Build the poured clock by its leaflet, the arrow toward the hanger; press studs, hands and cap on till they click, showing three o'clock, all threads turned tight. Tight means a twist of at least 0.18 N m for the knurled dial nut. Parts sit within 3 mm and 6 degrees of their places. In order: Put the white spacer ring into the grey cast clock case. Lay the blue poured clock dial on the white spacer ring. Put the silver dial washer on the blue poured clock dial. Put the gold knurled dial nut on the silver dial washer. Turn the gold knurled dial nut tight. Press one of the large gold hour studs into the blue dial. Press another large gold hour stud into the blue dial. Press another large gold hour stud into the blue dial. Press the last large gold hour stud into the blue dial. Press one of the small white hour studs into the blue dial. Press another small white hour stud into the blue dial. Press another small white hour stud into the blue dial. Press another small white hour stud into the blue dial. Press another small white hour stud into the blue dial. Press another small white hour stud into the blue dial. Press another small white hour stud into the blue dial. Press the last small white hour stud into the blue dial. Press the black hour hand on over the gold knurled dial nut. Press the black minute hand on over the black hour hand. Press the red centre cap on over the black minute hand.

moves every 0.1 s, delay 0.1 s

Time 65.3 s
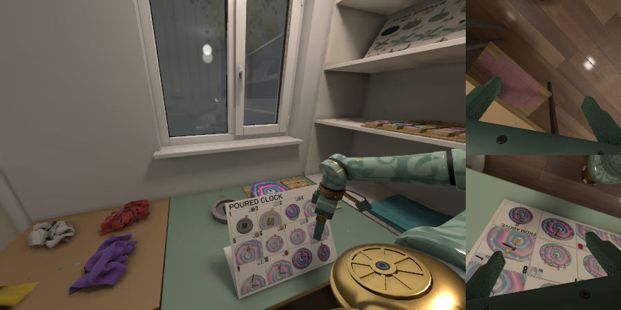C520 R575605353500600499433499425110e612525295 L385602248500600501434500425110e383558176

hold
B501498499
B504493495
B509487490
B513480485
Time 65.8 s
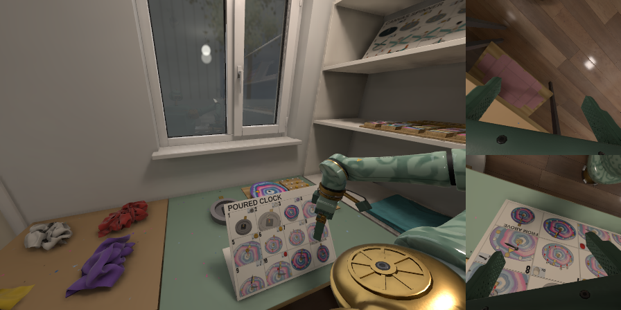C520 R575605353500600499433500425110e612525296 L385602249500600501434501425110e383558177

R500501502 B517473481
B520467477
B523462473
B526458470
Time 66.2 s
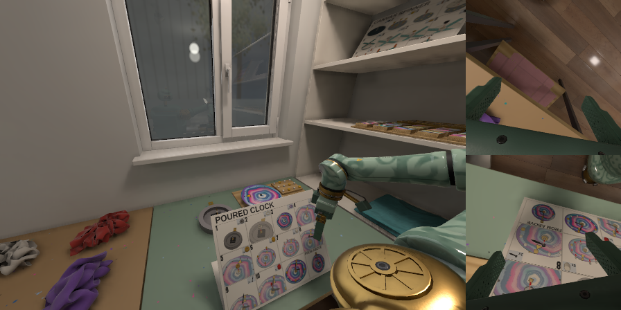C520 R575605353500600499433499425110e611525294 L385602249500600501434501425110e383558173

B528454468
B529452466
B530450465
B530450465
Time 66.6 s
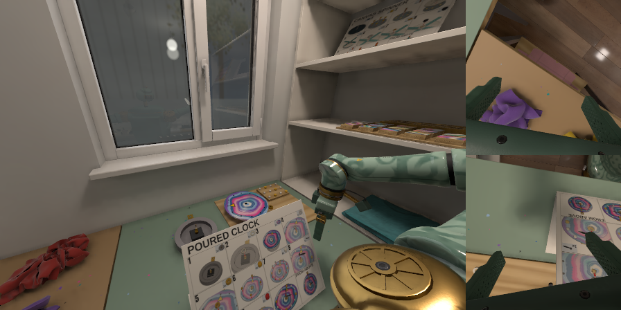C520 R575605353500600499433499425110e610525294 L385602248500600501434500425110e383558172

B530451466
B529453467
B527456469
B524460472
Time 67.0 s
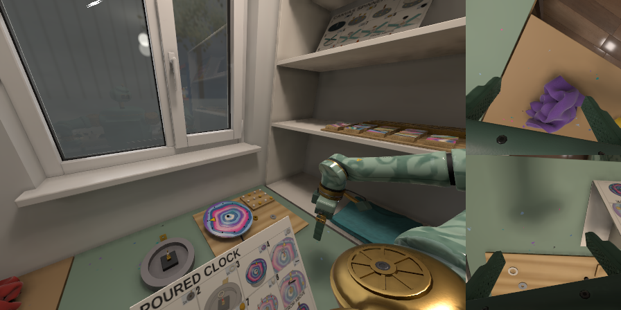C520 R575605353500600499433499425110e610525293 L385602248500600500434500425110e383558172

B521465475
B518471479
L500499498 B515477483
B511483488
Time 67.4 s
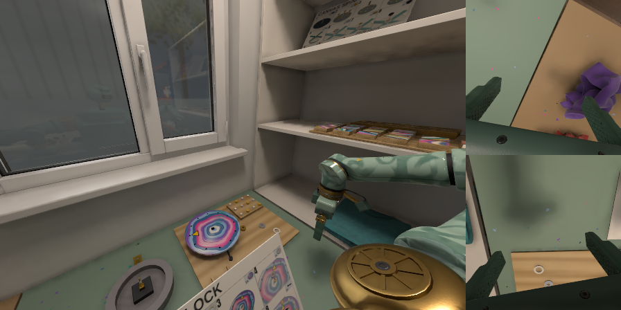C521 R575605353500600499433499425110e611525295 L385602248500600500434500425110e383558176

B506490493
hold
hold
hold
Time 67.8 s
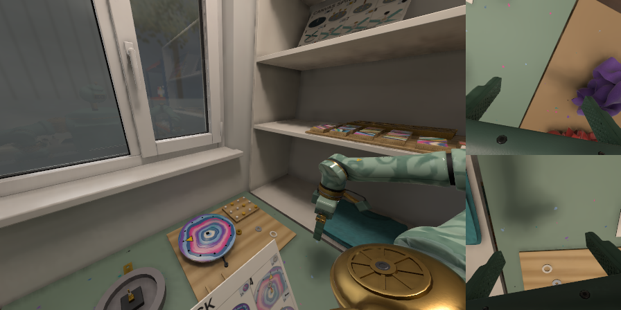C520 R575605353500600499433499425110e612525296 L385602248500600501434500425110e383558177

hold
hold
hold
hold
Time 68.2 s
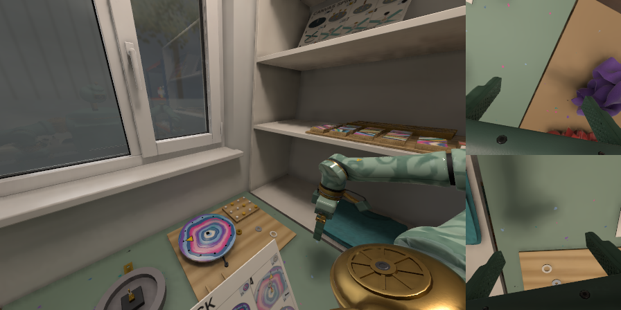C520 R575605353500600499433499425110e612525295 L385602248500600501434500425110e383558176

hold
hold
R495505507500493500494
R488510516500486500482
R481516527500478500500
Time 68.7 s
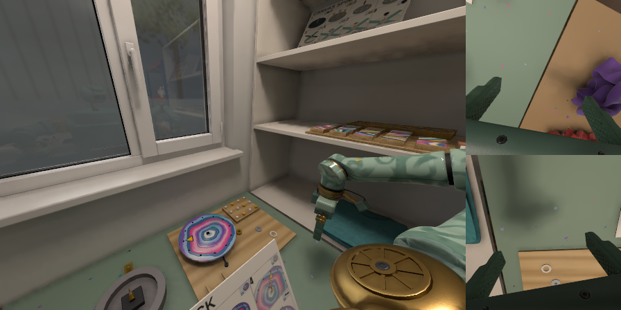C520 R575606354500600499436499423103e611526297 L385602248500600501434500425110e383558177

R475521534500471500487
R472525538501467500500
R470526541501465500486
R470526542501464500500
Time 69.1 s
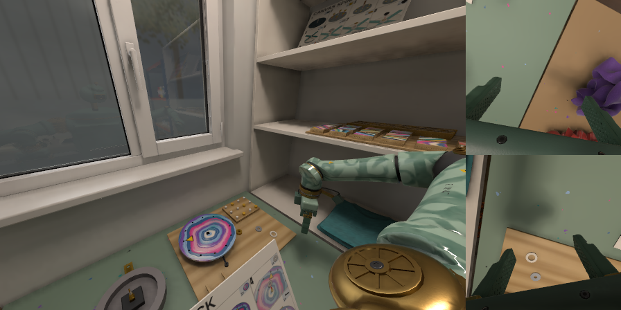C520 R565614367500600499471499404079e605532314 L385602248500600501434500425110e383558176

R470526541501464500486
R471528540502464500500
R473530538502465500500
R479536528501475500500
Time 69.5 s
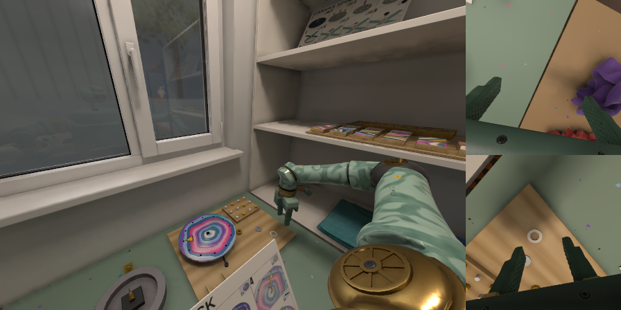C520 R552626385500600499524499403051e593546330 L385602248500600501434500425110e383558176

R487539518501486500500
R495534509
R499524503502499500497
R501512500
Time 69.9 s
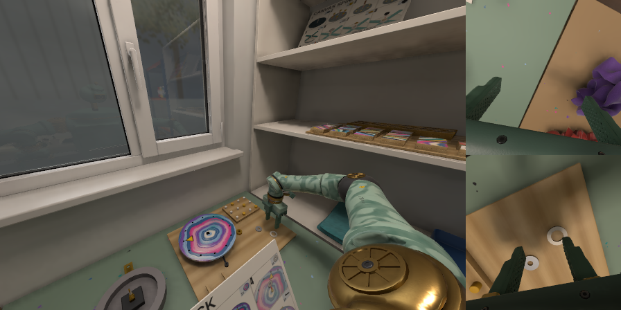C520 R545642394499600499547499412051e582559338 L385602248500600501434500425110e383558176

hold
hold
hold
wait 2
R502496494
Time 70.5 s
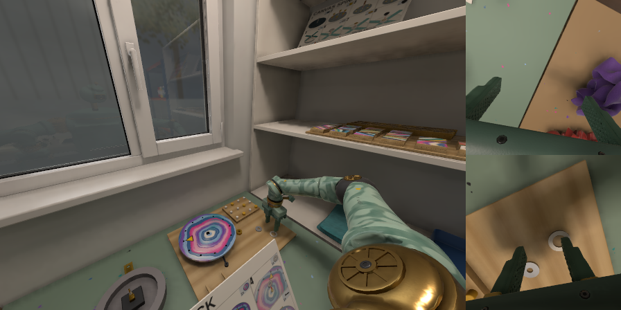C520 R545644394499600500547500412048e582560338 L385602248500600501434500425110e383558176

R503493488
R504494486
R503497487499500500500
R502499492
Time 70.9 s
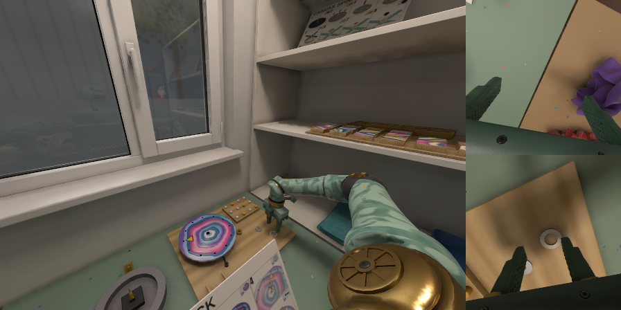C520 R546642390499600501547501412048e585556336 L385602248500600501434500425110e383558177

hold
hold
hold
hold
R500508500
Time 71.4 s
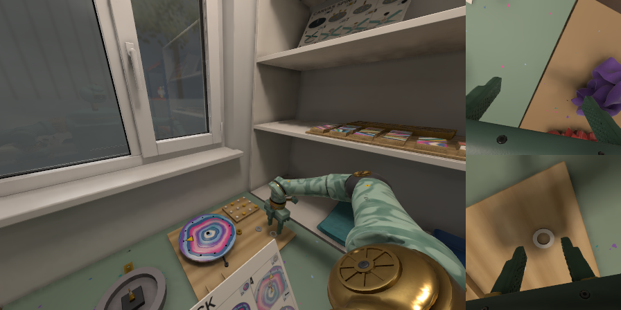C520 R547642388499600500547500412048e586555336 L385602248500600501434500425110e383558176

R500516500
R501519499500499499500
R501517499
R500510499501500500500
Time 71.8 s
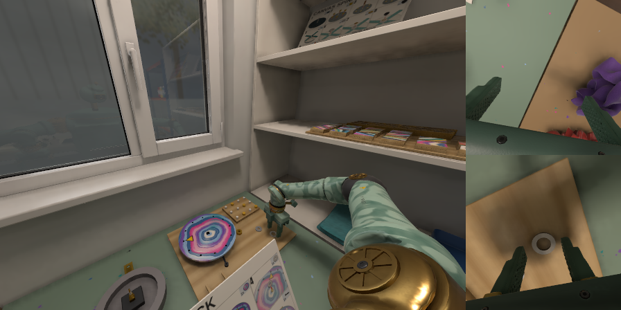C520 R547649388500600499548499412048e584559336 L385602248500600501434500425110e383558176

hold
hold
R500499500500500500476
hold
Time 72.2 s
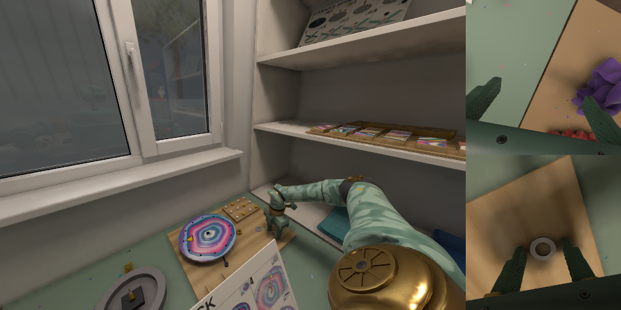C520 R547650388500600500547500412047e584559337 L385602248500600501434500425110e383558176

hold
hold
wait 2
R501488500
R499475499
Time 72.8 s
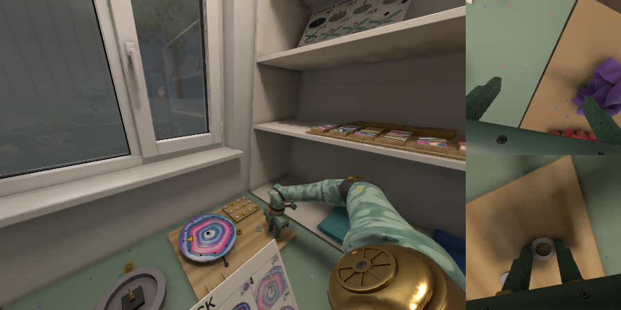C520 R547650388500600500548500412031e584558336 L385602248500600500434500425110e383558176

R494465496500496500500
R486461493499491500500
R470464486499481500500
R455473479499472500500
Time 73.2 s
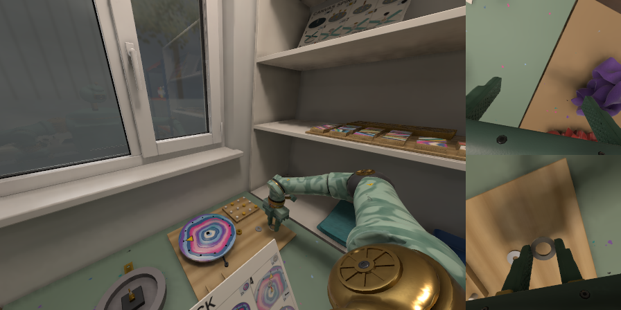C520 R544637387500600500553500415031e587554335 L385602248500600501434500425110e383558177

R446484474499468500500
R443493473499469500500
R442498473500469500500e474515514
R443500473500469500500
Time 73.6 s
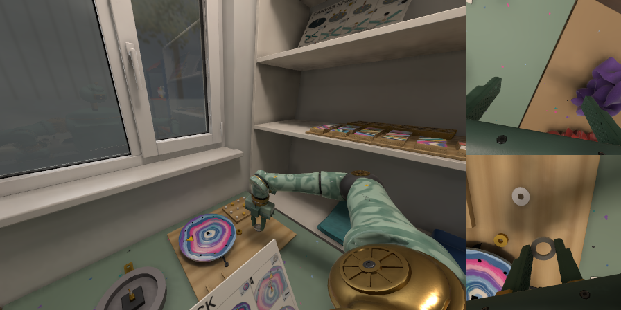C520 R520629375500600500586500450031e579559340 L385602248500600500434500425110e383558177

R443500473500469500500
R443501472499469500500
R442500472500469501500
R443500473500469501500
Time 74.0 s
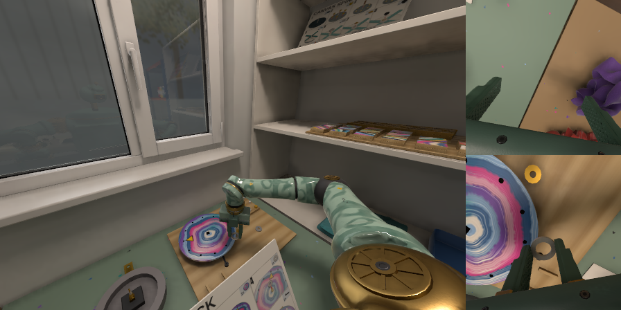C520 R496629364501600500600499494031e563565345 L385602248500600500434500425110e383558176

R444500472500469501500
R444500472500469500500
R443500473500469500500
R443499473500469501500
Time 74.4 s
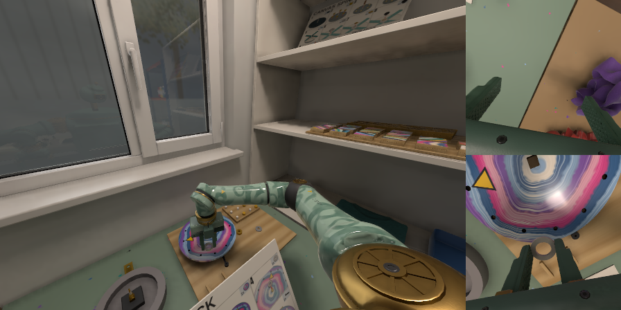C520 R471629352501600500592499540031e540569348 L385602248500600500434500425110e383558176

R443499473500469501500
R444499473500470501500
R443500473500469501500
R444501473500470501500
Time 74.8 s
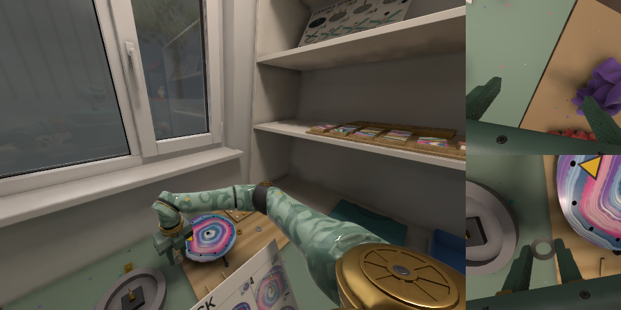C520 R450629342501600500569500573031e522569345 L385602248500600500434500425110e383558176

R447504475501477501500
R453507477501484501500
R465508483500492501500
R478507489
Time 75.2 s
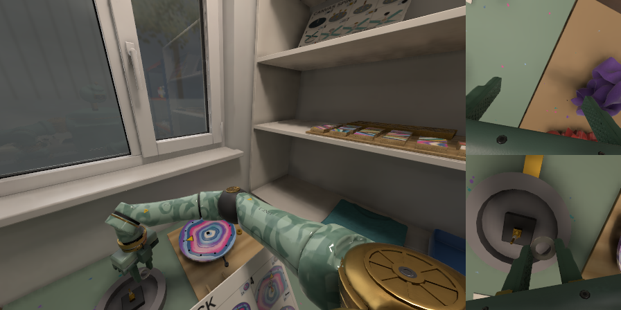C520 R426631331501600500537500593031e496568333 L385602248500600500434500425110e383558177

R490504495
R497501499
hold
hold
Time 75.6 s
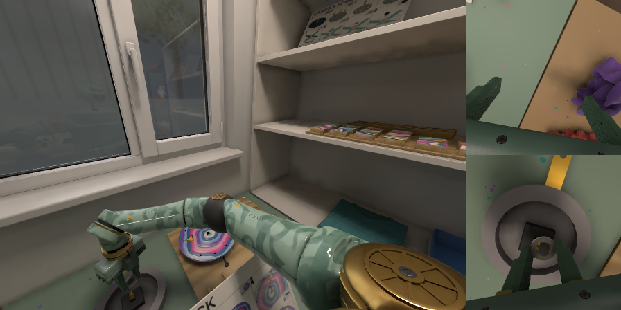C520 R421633329500600500537500593031e493569331 L385602248500600501434500425110e383558176

R502496495
R503492491
R504493489
R504497489
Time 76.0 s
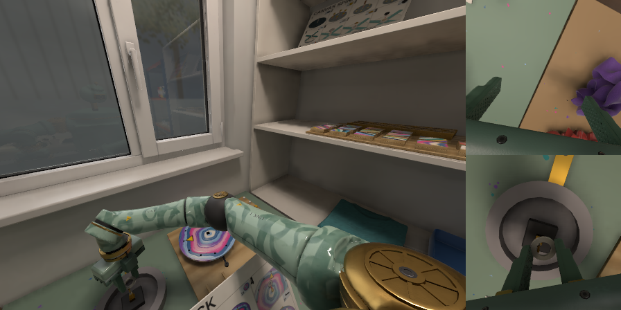C520 R422630326500600500537500593031e494568332 L385602248500600501434500425110e383558176

R503500493
hold
hold
hold
R500502499
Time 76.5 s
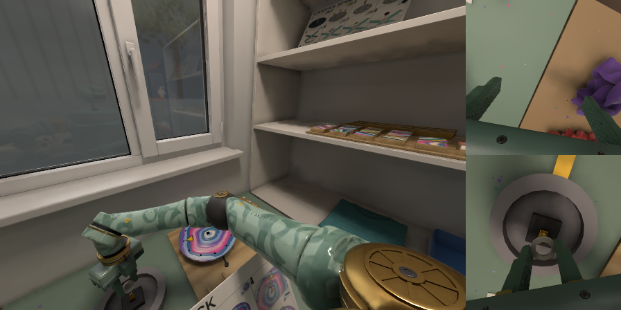C520 R423631324500600500537500593031e495568332 L385602248500600501434500425110e383558176

R500506499
R500512500
R500516501
R501518500
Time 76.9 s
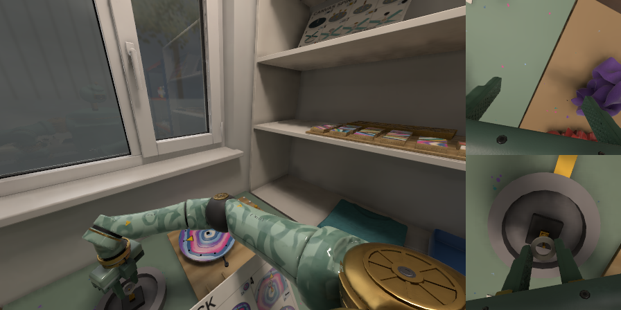C520 R423634324500600500537500593031e494571331 L385602248500600501434500425110e383558176

R501518499
R501514499
R500511500
R500508500
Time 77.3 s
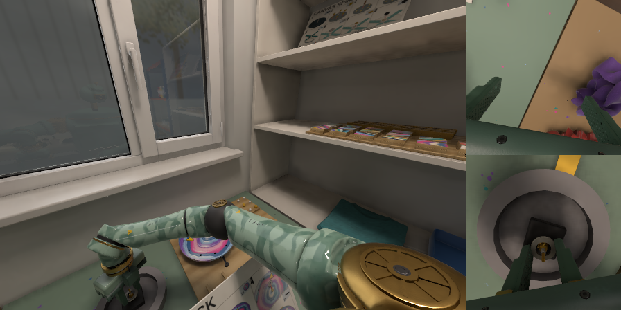C520 R423641324500600500537500593031e494574329 L385602248500600501434500425110e383558176

R501507500
R501506500
R500505500
R500503499
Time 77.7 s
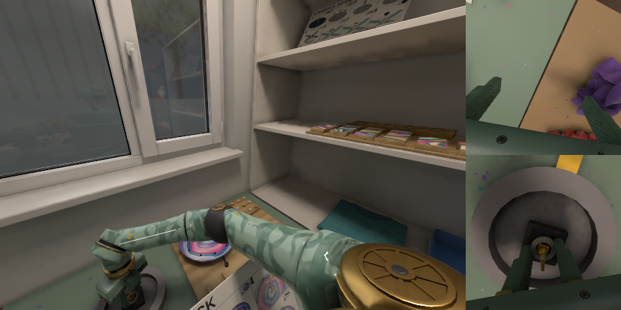C520 R423645324500600500537500593031e494576328 L385602248500600501434500425110e383558176

hold
hold
R501500500
R501500500500500500515
hold
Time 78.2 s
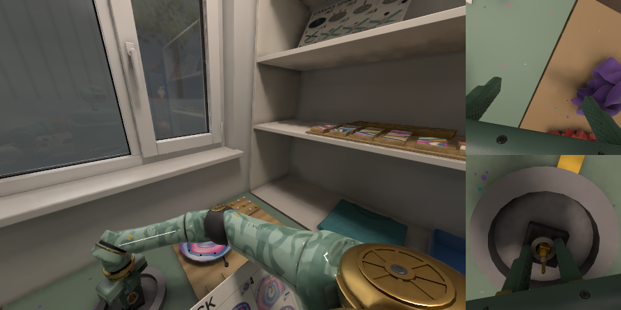C520 R423645324500600500537500593031e494576328 L385602248500600501434500425110e383558176

hold
hold
R500497500
R500487500
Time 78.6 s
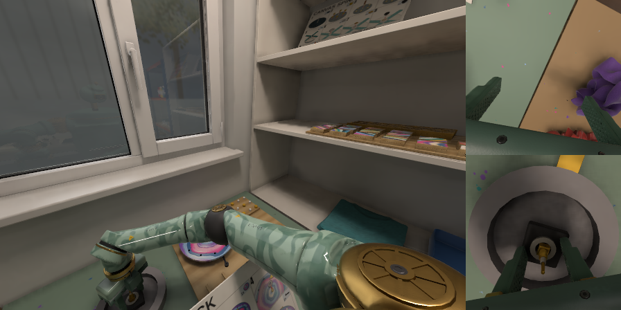C520 R423645324500600500537500593046e494576328 L385602248500600501434500425110e383558176

R500474500
R500463500
R499455502
R497452510
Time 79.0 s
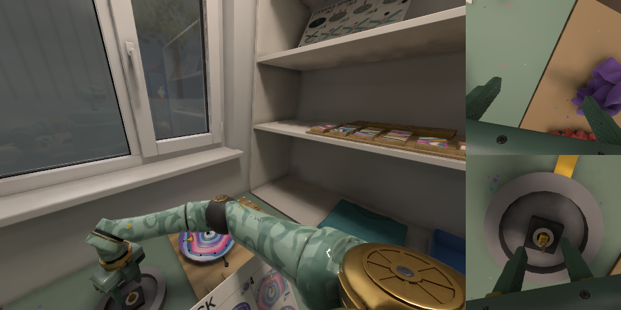C520 R422631325500600500537500593046e495568332 L385602248500600501434500425110e383558176

R494454517
R494463517
R496473512
R498485506
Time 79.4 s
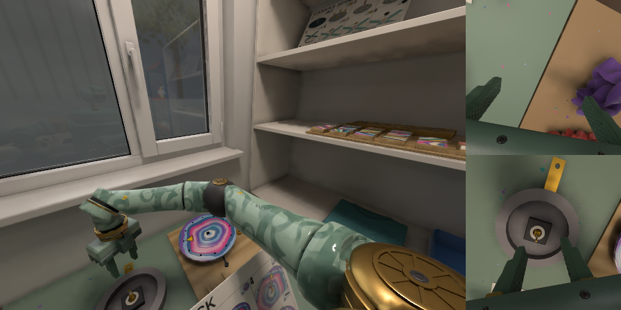C520 R420616330500600500537500593046e493559333 L385602248500600501434500425110e383558176

R500495502
hold
hold
B500499499
B499493495
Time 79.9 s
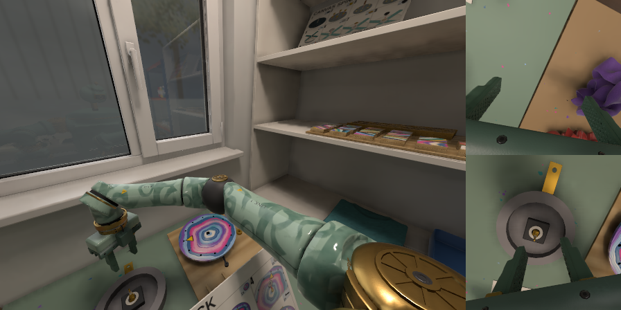C520 R420613331500600500537500593046e493557333 L385602248500600501434500425110e383558176

B496482487
B493469478
B491459471
B490453466
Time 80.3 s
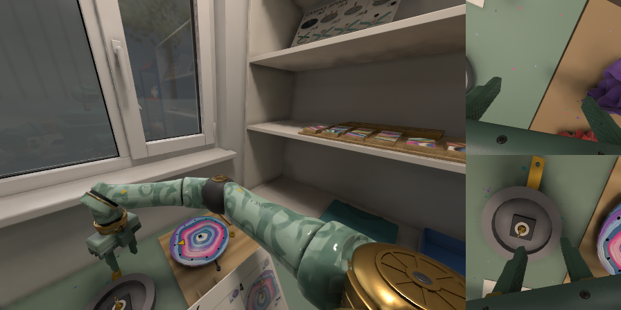C520 R421614332501600500537500593046e494557334 L386602249500600501434501425110e384558177

B489451465
R500499499 B490453466
B491459470
B493468477
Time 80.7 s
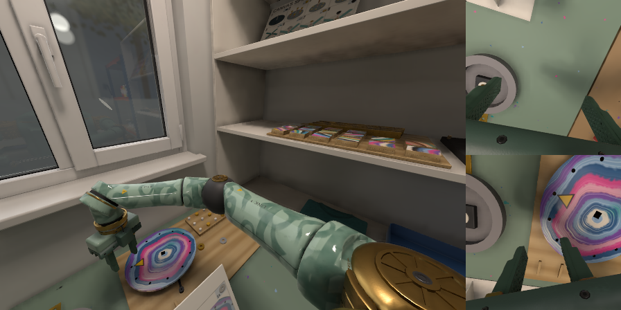C520 R420614331500600500537500593046e493557333 L385602248500600500434500425110e383558176

B496480486
hold
hold
hold
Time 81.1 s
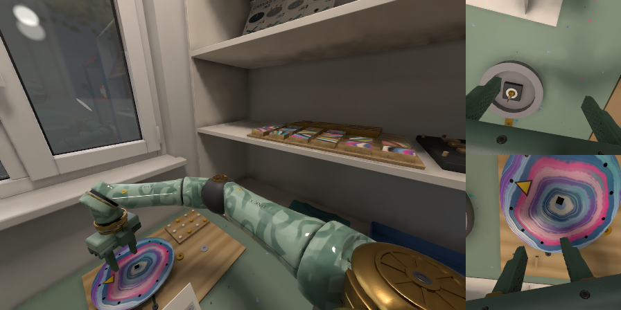C520 R420613331500600500537500593046e493557333 L385602248500600500434500425110e383558176

hold
hold
hold
hold
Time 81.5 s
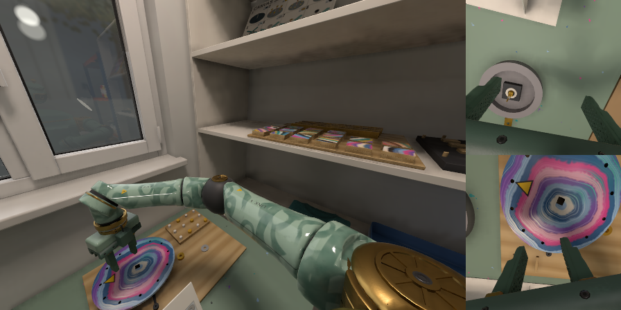C520 R420613331500600500537500593046e493557333 L385602248500600500434500425110e383558176

R500501500 L500501500
R500508500e499502503 L501508500e497497499
R500517500e498507507 L500517500e495499499
R500524500e498513509 L499523500e494507499
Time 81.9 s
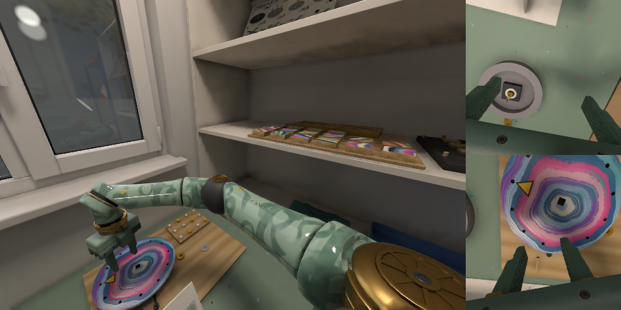C520 R420614331500600500537500593046e493556333 L386603248500600501434500425110e383556176

R500525500e498515509 L499525500500500499500e494511500
R501524499e498515509 L501524499e494513500
R501518500e499513509 L501518499500500500500e494512500
R501509500e500508508 L501510499e495507500
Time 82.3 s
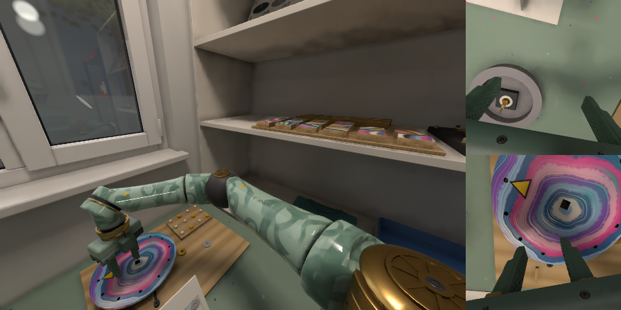C520 R424615328500600500537500593046e495553334 L389604245501600500434501425110e384551173

Re500500504 L501502499e497500499
hold
hold
hold
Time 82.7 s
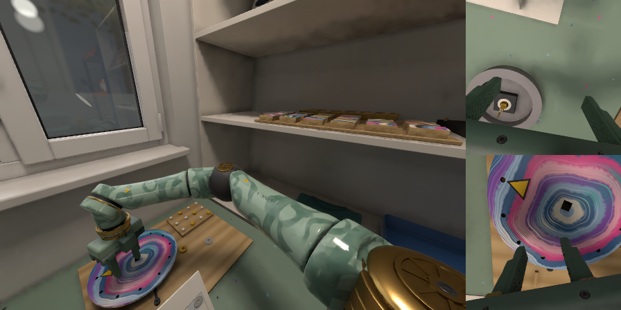C520 R425613327500600500537500593046e497549335 L391601244500600500434500425110e384548171

R500500500
R499500503500500500528
R496500512
R493504522500500500540
